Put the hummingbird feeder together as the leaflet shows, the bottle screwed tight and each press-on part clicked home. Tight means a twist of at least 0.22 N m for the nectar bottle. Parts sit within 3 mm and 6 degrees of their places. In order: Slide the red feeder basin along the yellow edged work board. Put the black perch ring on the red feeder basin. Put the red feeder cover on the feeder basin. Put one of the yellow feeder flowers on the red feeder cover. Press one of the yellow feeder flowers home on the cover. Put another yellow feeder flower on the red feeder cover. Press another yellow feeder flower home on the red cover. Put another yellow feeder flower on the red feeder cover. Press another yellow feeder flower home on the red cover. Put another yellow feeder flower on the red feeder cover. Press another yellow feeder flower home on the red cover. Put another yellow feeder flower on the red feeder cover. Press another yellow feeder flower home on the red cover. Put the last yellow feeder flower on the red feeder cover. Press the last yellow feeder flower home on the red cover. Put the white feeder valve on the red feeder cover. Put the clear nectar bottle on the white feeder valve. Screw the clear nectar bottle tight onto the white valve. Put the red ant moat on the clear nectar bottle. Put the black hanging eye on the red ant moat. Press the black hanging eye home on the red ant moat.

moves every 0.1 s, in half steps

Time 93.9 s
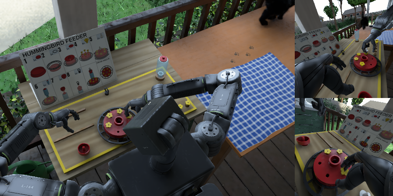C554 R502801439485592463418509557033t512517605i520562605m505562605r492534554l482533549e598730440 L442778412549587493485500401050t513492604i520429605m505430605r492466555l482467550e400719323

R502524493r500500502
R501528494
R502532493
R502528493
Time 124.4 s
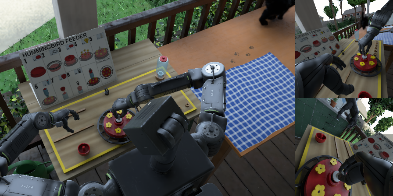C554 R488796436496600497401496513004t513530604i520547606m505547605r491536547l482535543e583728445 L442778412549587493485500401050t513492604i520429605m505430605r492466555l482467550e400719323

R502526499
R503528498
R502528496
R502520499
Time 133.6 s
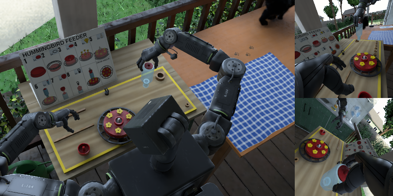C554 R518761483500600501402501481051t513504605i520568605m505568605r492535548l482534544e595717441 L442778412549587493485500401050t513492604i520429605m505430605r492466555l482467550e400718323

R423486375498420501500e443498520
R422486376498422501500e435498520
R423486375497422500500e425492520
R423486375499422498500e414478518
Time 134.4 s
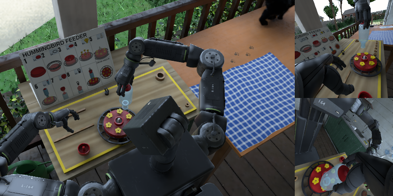C554 R493758444500600501451501413051t513504605i520568605m505568605r492536547l482535543e573711446 L442778412549587493485500401050t513492604i520429605m505430605r492466555l482467550e400719323

R463538436500460500500e434494501
R479548461500476500500e454508501
R491538482
R499524491
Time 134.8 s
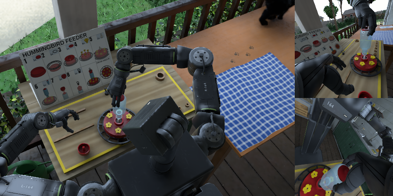C554 R488764436500600501468501405051t513504605i520568605m505568605r492536547l482535543e565710446 L442778412549587493485500401050t513492604i520429605m505430605r492466555l482467550e400719323

hold
hold
hold
hold
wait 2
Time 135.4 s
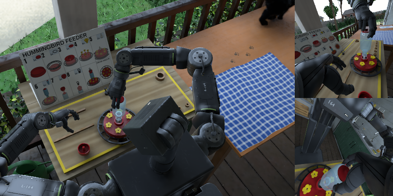C554 R488765436500600500468501405051t513504605i520568605m505568605r492536547l482535543e564711446 L442778412549587493485500401050t513492604i520429605m505430605r492466555l482467550e400719323

hold
R504500499
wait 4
R500502497499500498500
R499508496500500497500
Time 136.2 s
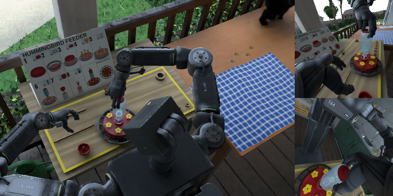C554 R488766436500600500468500405051t513504605i520568605m505568605r492536547l482535543e564711447 L442778412549587493485500401050t513492604i520429605m505430605r492466555l482467550e400719323

R499512496
R500514497
R500516497
R500518497
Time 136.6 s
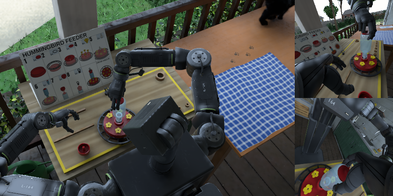C554 R488768436502600501468501405051t513504605i520568605m505568605r492536547l482535543e564712447 L442778412549587493485500401050t513492604i520429605m505430605r492466555l482467550e400719323

R502522499
R503524498
R503518498
hold
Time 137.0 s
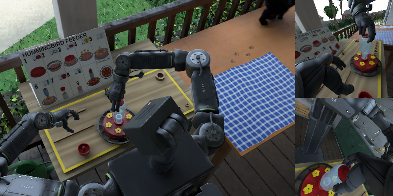C554 R488772435502600501468501405051t513504605i520568605m505568605r492536547l482535543e563714447 L442778412549587493485500401050t513492604i520429605m505430605r492466555l482467550e400719323

hold
R502500499
hold
hold
R502500499500522500500e510494500
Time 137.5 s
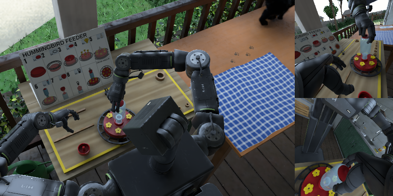C554 R487772435502600501468501405051t512504605i520568605m505568605r492536547l482535543e563714447 L442778412549587493485500401050t513492604i520429605m505430605r492466555l482467550e400719323

R502504499500550500500
R501504502500586500500e558480497
R501504502500614500500
R502504503500632500500e569448486
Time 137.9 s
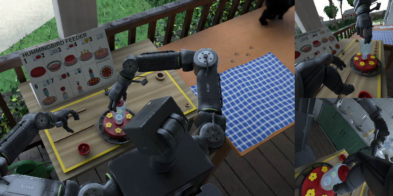C554 R487772436503600501431503428051t512504605i520568605m505568605r492536547l482535543e570711447 L442778412550587493485500401050t513492604i520429605m505430605r492466555l482467550e400719323

R502504503500638503500
R502504503500626503500i498486498m501488498r500501499e522398472
R502502503500610503500
R504502502500598503500e471392464
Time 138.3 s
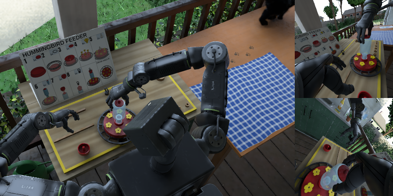C554 R487772436502600500401502486051t513504605i520568605m506568605r492536547l482535543e576698443 L442778412549587493485500401050t513492604i520429605m505430605r492466555l482467550e400719323

R506504498498596501500e485452483
R506504498498604501500e502518506
R506504501500616503500
R506502505502630503500
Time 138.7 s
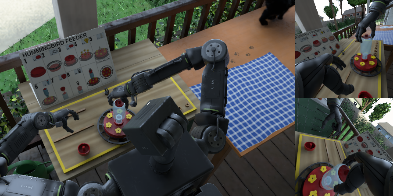C554 R487773436502600497408503539051t510505604i520568605m506569605r492536547l482535543e575694442 L442778412550587493485500401050t513492604i520429605m505430605r492466555l482467550e400719323

R506502505504640502500t506525497
R504502502504644502500e397496501
R506502501504638502500e374460481
R504502499504618499500e372440465
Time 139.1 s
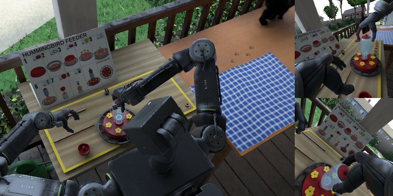C554 R488773437499600497458503591051t513505605i520568605m506568605r492536547l482535543e564695443 L442778412549587493485500401050t513492604i520429605m505430605r492466555l482467550e400719323

R504502499504590499500e394442461
R504502499503556498500
hold
hold
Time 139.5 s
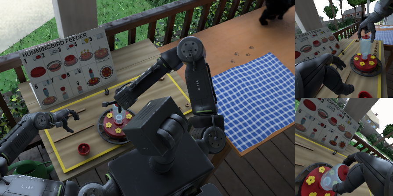C554 R488773437499600498488502599051t513504605i520568605m506568605r492536547l482535543e551688438 L442778412549587493485500401050t513492604i520429605m505430605r492466555l482467550e400719323

hold
hold
hold
R502500496t501516499i499491499m500493499e491492494
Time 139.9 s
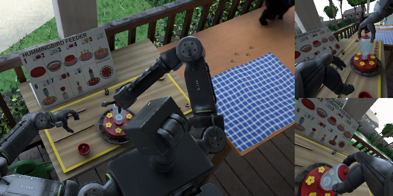C554 R488773437499600498489502599051t514504605i520568605m506568605r492536547l482535543e551688437 L442778412549587493485500401050t513492604i520429605m505430605r492466555l482467550e400719323

R502498496t500503500i500498500m500499500e490484490
Rt500499500i500501500m500501500e488480487
R502498496t500498500i500501500m500501500
Rt500498500i500502500m500502500e490486490
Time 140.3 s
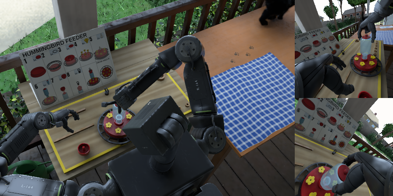C554 R488773437499600498489501599055t513502604i520570605m506570605r492536547l482535543e549685436 L442778412550587493485500401050t513492604i520429605m505430605r492466555l482467550e400719323

R503498498500498500500t500498500i500502500m500502500
R502498499500478500500t500494500i500509500m500510500r500499502l500500501
R502498499500452500500t500496500i499510500m500510499r500499503l500499503e543510515
R502500499500416500500t500499500i500506500m499507500r500498506l501498504e589538537
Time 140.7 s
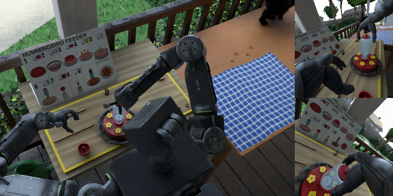C554 R487772436500600498475502597069t513497604i520580605m506580605r492535549l482534545e551684436 L442778412550587493485500401050t513492604i520429605m505430605r492466555l482467550e400719323

R503500498498388501500t499502500m499501500r500500504l501499504e623568546
R504500499498368501500i500499500r500499502l500500503e638576543
R504498499500360503500r500500502l500500502e631576530
R504498499500362503500e607564518
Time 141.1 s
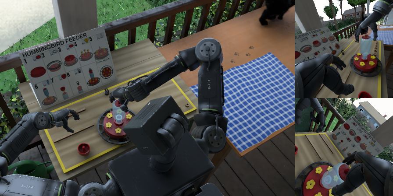C554 R488773436503600497420504560067t512499604i520579605m505579605r492534553l482533548e569693442 L442778412549587493485500401050t513492604i520429605m505430605r492466555l482467550e400719323

R503498500501366504500l500500501
R501496502501372504500r500500502l500500501e545532504
R497496502500378507500l500500501e531562512
R497494502499380508500
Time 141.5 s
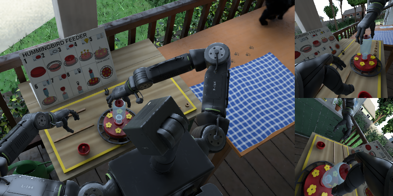C554 R488773436504600499400504497067t512499604i520579605m505579605r492534555l482533549e578700443 L442778412549587493485500401050t513492604i520429605m505430605r492466555l482467550e400719323

R498496501498372507500r500499501
R502496499496364505500
R501496494495358504500
R500496493495360504500t500504500i500496500m500496500e415548513
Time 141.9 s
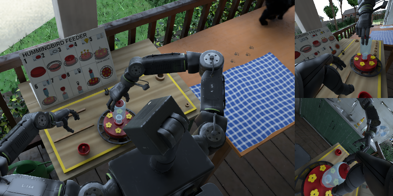C554 R488773437503600501425504434067t512499604i520579605m505579605r492533556l482533550e576713446 L442778412549587493485500401050t513492604i520429605m505430605r492466555l482467550e400719323

R500496493495378504500t500505500i500495500m500495500
R499496496495406504500t500505500i500495500
R499496496497440502500t500505500i500495500m500495500
Rt500505500i500495500m500495500
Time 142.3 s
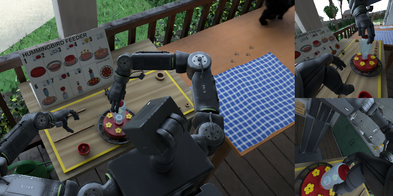C554 R488772436501600500465501406056t513505604i520573605m505573606r492533556l482533550e565717447 L442778412549587493485500401050t513492604i520429605m505430605r492466555l482467550e400719323

R503498498t500505500i500495500m500495500
R503498498502496499500t499500500i500499500m500495500
Rt500507500i500497500m500497499
Rt500517499i500492500m500493499r500500498l500500498
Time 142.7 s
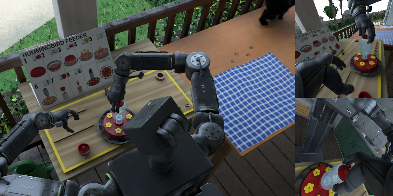C554 R488772436502600501468501405053t513505604i520571605m505571605r492533556l482533550e564717447 L442778412549587493485500401050t513492604i520429605m505430605r492466555l482467550e400719323

Rt501527496i499488499m500490497l501500498
Ri499488499m500489498r500500497
Rt502526496i499487499m500487498l501501498
Ri499486499r500500498l500500498
R502500499500508500500m500487497r500500498
R502502499500528500500r500500498l500500498e517492500
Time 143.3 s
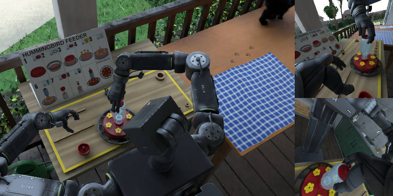C554 R488772436502600501468501405051t513507605i520570605m505570605r492533552l482533546e564717447 L442778412550587493485500401050t513492604i520429605m505430605r492466555l482467550e400719323

R503504500500556500500
R503504500500590500500t502526496r500500498l500501498
R503504500500616500500e578468492
R503504500500634500500
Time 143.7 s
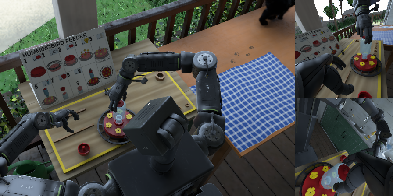C554 R488773436503600501435502424051t513507605i520570605m505570605r492533550l482534544e572715447 L442778412550587493485500401050t513492604i520429605m505430605r492466555l482467550e400719323

R503504500501640502500m500488498r500501498l500501499
R504504499500634503500
R506504498498626504500e525456487
R505504496498624504500e515496497
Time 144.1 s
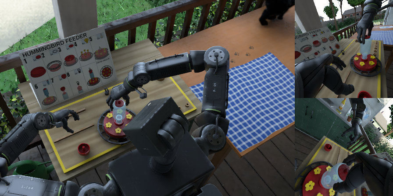C554 R488773436503600500401503486051t513507605i520570605m505570605r492534548l482535543e579704444 L442778412550587493485500401050t513492604i520429605m505430605r492466555l482467550e400719323

R503504498500630503500r499501499
R503504500502640503500
R503502500502646503500
R502502499502648503500e399482504
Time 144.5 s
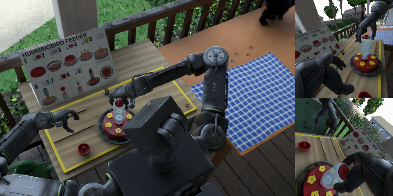C554 R488773436502600497415503553051t512507605i520571605m505571605r491535547l482535543e577707445 L442778412550587493485500401050t513492604i520429605m505430605r492466555l482467550e399719323

R502504499504646502500e366436489
R502504499504632499500e357412474
R504502499504610499500t504525496r500501500e371412463
R504502499504576499500
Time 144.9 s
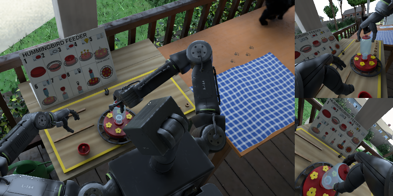C554 R488773436499600497470503595051t512507604i520571605m505571605r491535547l482535543e559697443 L442778412549587493485500401050t513492604i520429605m505430605r492466555l482467550e400719323

R504502499503544498500e442464478
hold
hold
hold
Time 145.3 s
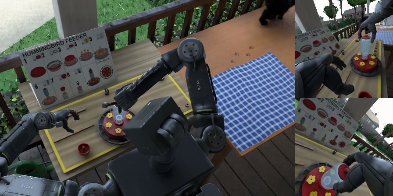C554 R488773436499600498488501599051t513507605i520571605m505570605r491536547l482535543e552692440 L442778412549587493485500401050t513492604i520429605m505430605r492466555l482467550e400719323

R502502499500502500500
hold
hold
R502500499t502523496i498487498m500489498e495494496
R500498500t501511500i499494500m500495500e491486491
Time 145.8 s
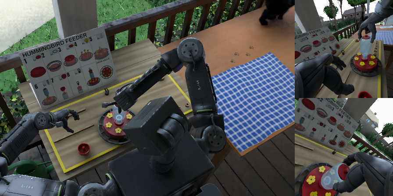C554 R488773436498600498489501599051t514507605i520571605m505570605r491536547l482535543e552692440 L442778412549587493485500401050t513492604i520429605m505430605r492466555l482467550e400719323

Rt500499500i500501500m500501500e490482490
Re489480488
Rt500499500i500502500m500502500
R502498499500496500500t500499500i500502500m500502500e492482489
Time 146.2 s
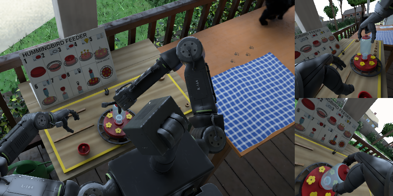C554 R488773436499600498489502599055t513504604i520572605m505572605r491536547l482535543e551689438 L442778412549587493485500401050t513492604i520429605m505430605r492466555l482467550e400719323

R503498500500476500500t501497500i500504500m500504500e510484493
R503498500500450500500t500493500i500507500m500507500r500500501l500498502
R503500498500416500500t500495500i500505500r500498505l500499502e575512517
R503500498500388500500t499498500m500503500r500499504l500498505e611546533
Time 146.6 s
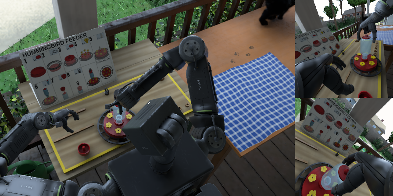C554 R487773436499600498475502597065t513500605i520578606m505577605r491536548l482534544e555687438 L442778412550587493485500401050t513492604i520429605m505430605r492466555l482467550e400719323

R503500498500370500500e630566536
R504498499501360502500r500500502l500500502e629572527
R504498499500360503500l501500501e609566517
R504498499500362503500r500500502l501500501
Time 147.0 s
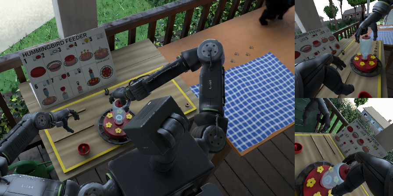C554 R488773436503600497415504553067t513499605i520579605m505579605r492534552l482533548e573696443 L442778412549587493485500401050t513492604i520429605m505430605r492466555l482467550e400719323

R501496502499370506500l501499502e549540506
R497494502500376507500r500500502l500500502e534568512
R495494504499378508500
R498496501498372507500
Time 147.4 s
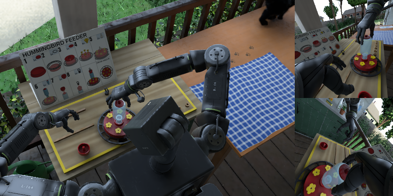C554 R488773436504600500401504488067t513499605i520579605m505579605r492534554l482533550e579704444 L442778412549587493485500401050t513492604i520429605m505430605r492466555l482467550e400719323

R502496499495364504500r500499501
R501496494495358504500
R500496493495362504500t500504500i500496500m500496500e412544512
R500496493495380504500m500495500
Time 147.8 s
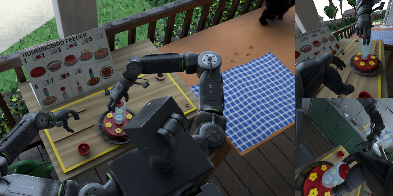C554 R488773437503600501433503426066t513500605i520578605m505578605r492533555l482533550e573716447 L442778412549587493485500401050t513492604i520429605m505430605r492466555l482467550e400719323

R501496494495408504500t500505500i500496500m500495500
R502496496498444501500t500504500i500496500m500495500
R502498496t500505500i500496500m500495500
R503498498500488500500i500496500m500495500
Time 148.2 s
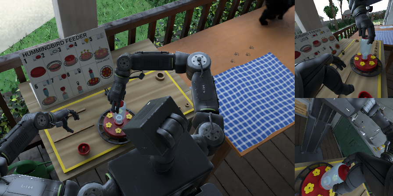C554 R488773436501600501467501406055t513505605i520573605m505572605r492533555l482533550e564718447 L442778412549587493485500401050t513492604i520429605m505430605r492466555l482467550e400719323

Rt500499500i500495500m500499500
R502500499
Rt500508500i500497500m500496499
Rt500519499i499494500m500492499r500500498l500500498
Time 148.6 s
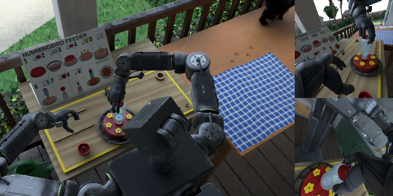C554 R488773436501600500468501405053t513505605i520570606m505571605r492533555l482533550e564718447 L442778412549587493485500401050t513492604i520429605m505430605r492466555l482467550e400719323

Rt501528496i499490499m500488497l501500498
Ri499489499m500488498r500500497
Ri499487498m500487497l501500498
R502500499500510500500r500500498
R502502499500530500500t500525496r500500498l500500498e520494500
